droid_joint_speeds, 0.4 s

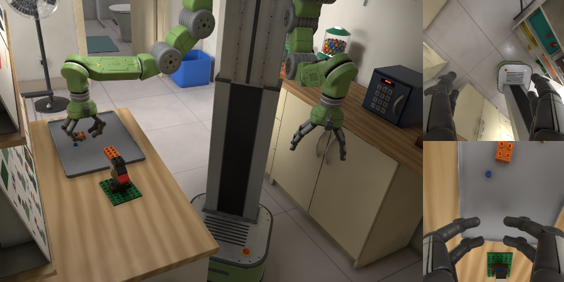R joints 43 -3 37 62 139 120 -46, 392 -484 90, -1 1 -100, -79 61 1, 35, tips 19 -28 131, 18 23 131, -18 23 131, -18 -24 131. L joints 19 -38 63 91 66 -155 137, 354 292 205, 0 0 -100, 0 -100 0, 126, tips 18 74 147, 18 -74 147, -18 -74 147, -18 74 147. Torso joints 841. Base. Camera 1341 169 781, -83 -18 -53, -25 96 7

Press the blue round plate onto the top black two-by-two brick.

[0.31, 0.23, -0.23, -0.22, 0.18, -0.34, -0.16, 0.76, 0.000, 0.006, 0.000, 0.000, 0.001, -0.002, 0.000, -0.002, 0.000, 0.000, 0.002, 0.000, 0.00, 0.00, 0.00, 0.00, 0.00, 0.00, 0.00, 0.00, 0.000, 0.000, 0.000, 0.000, 0.000, 0.000, 0.000, 0.000, 0.000, 0.000, 0.000, 0.000, 0.000, 0.000, 0.000, 0.000]
